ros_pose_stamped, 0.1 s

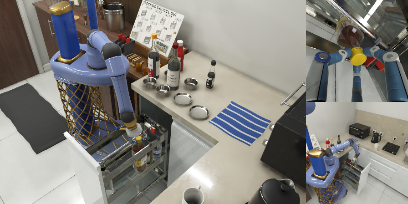R 452 -242 304, 5 30 -95, 21 93 30, 30, tips 0 -21 145, 20 11 146, -22 12 146. Base. Camera 980 -1163 1480, -33 69 -65, 90 43 1
pose: {position: {x: 0.4522, y: -0.2417, z: 0.3039}, orientation: {x: 0.107, y: 0.982, z: 0.153, w: 0.010}}
gripper: {position: 0.0297}
thumb: {thumb_x: 0.0000, thumb_y: -0.0207, thumb_z: 0.1454}
index: {index_x: 0.0198, index_y: 0.0112, index_z: 0.1455}
middle: {middle_x: -0.0219, middle_y: 0.0122, middle_z: 0.1460}
base: {forward: 0.0000, left: 0.0000, turn_left: 0.000}

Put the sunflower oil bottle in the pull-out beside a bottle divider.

pose: {position: {x: 0.4513, y: -0.2421, z: 0.2813}, orientation: {x: 0.108, y: 0.983, z: 0.151, w: 0.013}}
gripper: {position: 0.0152}
thumb: {thumb_x: -0.0010, thumb_y: 0.0024, thumb_z: 0.1333}
index: {index_x: -0.0127, index_y: -0.0035, index_z: 0.1235}
middle: {middle_x: 0.0152, middle_y: -0.0057, middle_z: 0.1210}
base: {forward: 0.0000, left: 0.0002, turn_left: 0.000}
